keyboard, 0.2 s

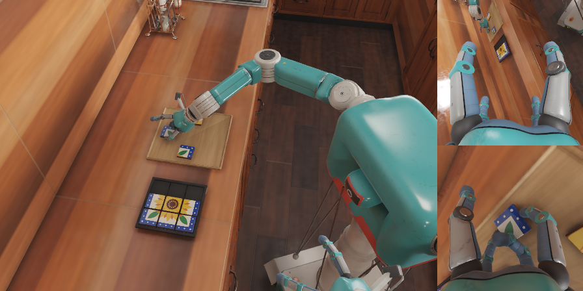R -180 1056 938, -64 75 13, 74 66 -16, 46, tips 0 -76 122, 30 0 125, 0 -17 79, -32 0 125. L 177 700 258, -34 67 66, 92 37 10, 126, tips 0 73 123, 73 0 123, 0 -73 123, -73 0 123. Base. Camera 1076, 0 77 63, 100 0 0

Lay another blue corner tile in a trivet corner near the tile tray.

R> r14 s6
